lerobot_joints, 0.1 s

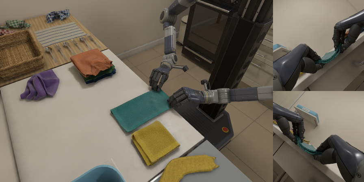R joints 84 36 -142 89 -119 -38 148, 448 -51 797, 72 41 -56, 48 28 83, 1, tips 14 37 126, 19 53 126, 2 52 126, -13 48 122, -28 49 109. L joints 69 41 -142 89 -101 -50 139, 450 45 797, 73 -39 -56, -49 27 -83, 0, tips 15 -38 125, 21 -54 127, 2 -52 126, -12 -48 122, -28 -49 109. Torso joints 560. Base. Camera 891 398 1415, -40 -58 -71, -82 57 0
{"right_j1.pos": 83.9, "right_j2.pos": 35.9, "right_j3.pos": -141.9, "right_j4.pos": 88.9, "right_j5.pos": -118.9, "right_j6.pos": -37.8, "right_j7.pos": 148.2, "right_grip.pos": 1, "right_thumb_x.pos": 14.2, "right_thumb_y.pos": 37.1, "right_thumb_z.pos": 125.6, "right_index_x.pos": 19.3, "right_index_y.pos": 53.3, "right_index_z.pos": 126.3, "right_middle_x.pos": 1.6, "right_middle_y.pos": 52.1, "right_middle_z.pos": 125.9, "right_ring_x.pos": -12.5, "right_ring_y.pos": 47.6, "right_ring_z.pos": 122.0, "right_little_x.pos": -27.6, "right_little_y.pos": 49.2, "right_little_z.pos": 109.2, "left_j1.pos": 69.0, "left_j2.pos": 41.2, "left_j3.pos": -142.1, "left_j4.pos": 88.6, "left_j5.pos": -100.8, "left_j6.pos": -49.5, "left_j7.pos": 139.0, "left_grip.pos": 0, "left_thumb_x.pos": 14.6, "left_thumb_y.pos": -37.8, "left_thumb_z.pos": 125.3, "left_index_x.pos": 20.5, "left_index_y.pos": -54.3, "left_index_z.pos": 126.6, "left_middle_x.pos": 1.7, "left_middle_y.pos": -51.9, "left_middle_z.pos": 126.1, "left_ring_x.pos": -12.4, "left_ring_y.pos": -47.5, "left_ring_z.pos": 122.0, "left_little_x.pos": -27.6, "left_little_y.pos": -49.0, "left_little_z.pos": 109.3, "t1.pos": 559.6, "forward.pos": 0.0, "left.pos": 0.0, "turn_left.pos": 0.0}

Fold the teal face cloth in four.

{"right_j1.pos": 84.0, "right_j2.pos": 35.9, "right_j3.pos": -141.9, "right_j4.pos": 88.9, "right_j5.pos": -118.9, "right_j6.pos": -37.8, "right_j7.pos": 148.2, "right_grip.pos": 0, "right_thumb_x.pos": 21.9, "right_thumb_y.pos": 86.1, "right_thumb_z.pos": 95.9, "right_index_x.pos": 18.5, "right_index_y.pos": 24.4, "right_index_z.pos": 111.3, "right_middle_x.pos": 4.9, "right_middle_y.pos": 37.6, "right_middle_z.pos": 117.8, "right_ring_x.pos": -12.5, "right_ring_y.pos": 47.1, "right_ring_z.pos": 121.9, "right_little_x.pos": -27.8, "right_little_y.pos": 49.9, "right_little_z.pos": 109.2, "left_j1.pos": 69.0, "left_j2.pos": 41.2, "left_j3.pos": -142.1, "left_j4.pos": 88.6, "left_j5.pos": -100.7, "left_j6.pos": -49.5, "left_j7.pos": 139.0, "left_grip.pos": 0, "left_thumb_x.pos": 21.9, "left_thumb_y.pos": -85.4, "left_thumb_z.pos": 96.0, "left_index_x.pos": 18.6, "left_index_y.pos": -25.2, "left_index_z.pos": 111.4, "left_middle_x.pos": 4.7, "left_middle_y.pos": -38.2, "left_middle_z.pos": 118.2, "left_ring_x.pos": -12.4, "left_ring_y.pos": -47.6, "left_ring_z.pos": 121.9, "left_little_x.pos": -27.6, "left_little_y.pos": -48.8, "left_little_z.pos": 109.2, "t1.pos": 559.6, "forward.pos": 0.1, "left.pos": 0.0, "turn_left.pos": 0.0}
